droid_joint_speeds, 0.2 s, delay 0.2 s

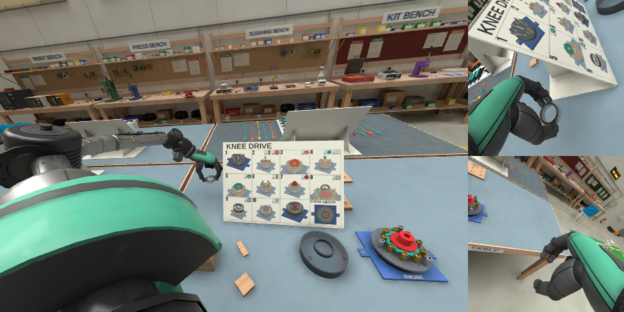R joints 108 92 -83 115 95 -61 4, 479 -351 1114, 16 6 -99, 92 34 17, 39, tips 15 20 125, 24 73 125, 6 74 126, -10 40 66, -21 39 60. L joints 70 112 -87 85 140 -50 -71, 321 624 914, 1 0 -100, -93 37 -1, 37, tips 15 -20 124, 24 -72 126, 7 -73 125, -10 -43 56, -22 -42 51. Torso joints 260. Base. Head 55 26. Camera 101 75 1338, 46 73 -50, 81 -57 -9

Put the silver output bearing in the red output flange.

[0.00, -0.02, 0.00, -0.02, -0.01, 0.00, 0.00, 0.59, 0.000, 0.000, 0.000, 0.000, 0.000, 0.000, 0.000, 0.000, 0.000, 0.000, 0.000, 0.000, 0.000, 0.000, 0.000, -0.06, 0.23, 0.24, 0.64, -0.14, -0.04, 0.21, 0.77, 0.000, 0.000, 0.000, 0.000, 0.000, 0.000, 0.000, 0.000, 0.000, 0.000, 0.000, 0.000, 0.000, 0.000, 0.000, 0.000, 0.000, 0.000, 0.00, 0.00, 0.00]
